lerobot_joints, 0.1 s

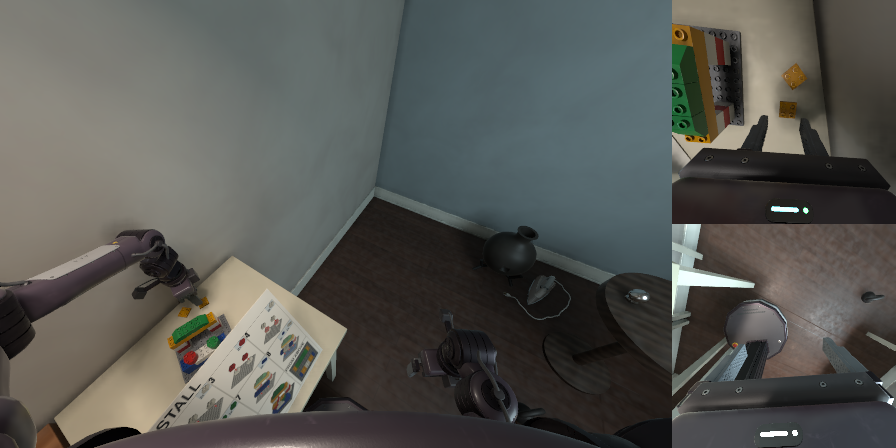R joints -42 -7 8 130 -5 -88 -6, 243 -250 118, 0 0 -100, 0 -100 0, 110. L joints 57 55 -86 59 -61 -3 40, 476 461 70, -1 0 -100, 79 62 -1, 45. Torso joints 946. Base. Camera 134 1 805, 66 -1 -75, -2 -100 0
{"right_j1.pos": -41.8, "right_j2.pos": -7.0, "right_j3.pos": 8.2, "right_j4.pos": 130.0, "right_j5.pos": -5.3, "right_j6.pos": -87.7, "right_j7.pos": -5.5, "right_grip.pos": 100, "left_j1.pos": 57.3, "left_j2.pos": 55.5, "left_j3.pos": -86.4, "left_j4.pos": 59.0, "left_j5.pos": -60.7, "left_j6.pos": -3.4, "left_j7.pos": 40.0, "left_grip.pos": 41, "t1.pos": 946.5, "forward.pos": 0.0, "left.pos": 0.0, "turn_left.pos": 0.0}

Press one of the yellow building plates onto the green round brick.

{"right_j1.pos": -41.8, "right_j2.pos": -7.0, "right_j3.pos": 8.1, "right_j4.pos": 130.0, "right_j5.pos": -5.3, "right_j6.pos": -87.6, "right_j7.pos": -5.5, "right_grip.pos": 100, "left_j1.pos": 56.4, "left_j2.pos": 52.8, "left_j3.pos": -86.9, "left_j4.pos": 54.1, "left_j5.pos": -59.0, "left_j6.pos": -2.5, "left_j7.pos": 38.1, "left_grip.pos": 41, "t1.pos": 946.5, "forward.pos": 0.0, "left.pos": 0.0, "turn_left.pos": 0.0}
